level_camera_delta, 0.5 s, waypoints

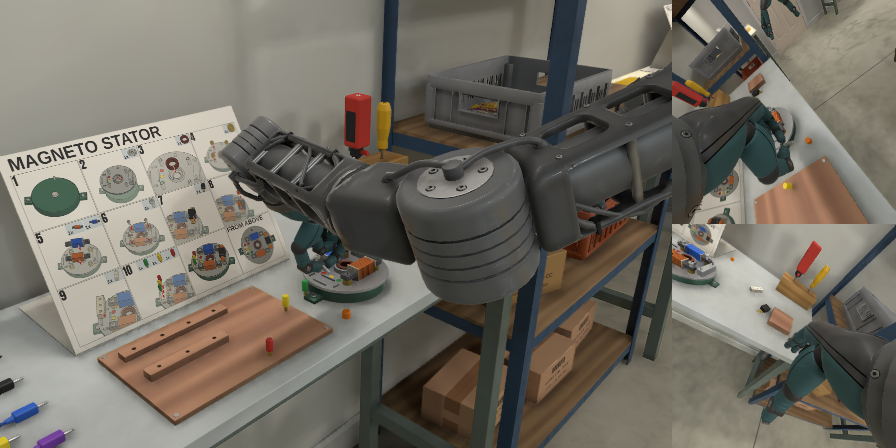R 396 421 1009, 0 100 0, -64 0 77, 96, tips 15 -12 123, 21 106 124, 4 106 125, -13 107 122. L -17 448 830, -5 100 1, -70 -2 -71, 1, tips 17 -34 106, 19 -56 108, 7 -44 71, -10 -40 64. Base. Camera 529, 0 41 91, 100 -1 0

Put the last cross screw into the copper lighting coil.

R500500500 L505498509506459510499t500500499i500501500m500500500r500500500 B500500500
